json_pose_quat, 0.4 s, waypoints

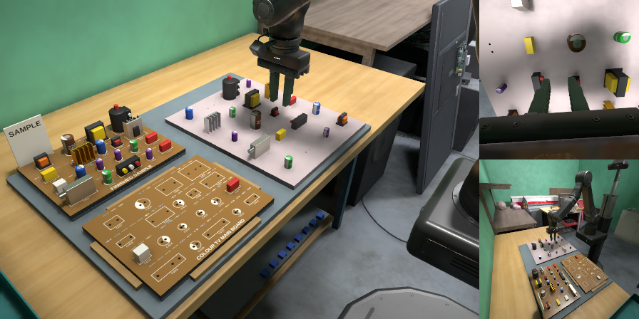R 555 -16 856, -1 0 -100, 100 -1 -1, 26. Camera 112 680 1291, 50 -62 -60, -77 -64 1
{"arm": {"position": [0.555, -0.016, 0.856], "rotation": [0.004, -0.712, -0.702, 0.002], "gripper": 0.026}}

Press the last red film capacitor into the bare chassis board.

{"arm": {"position": [0.582, -0.110, 0.841], "rotation": [0.003, -0.713, -0.701, 0.003]}}
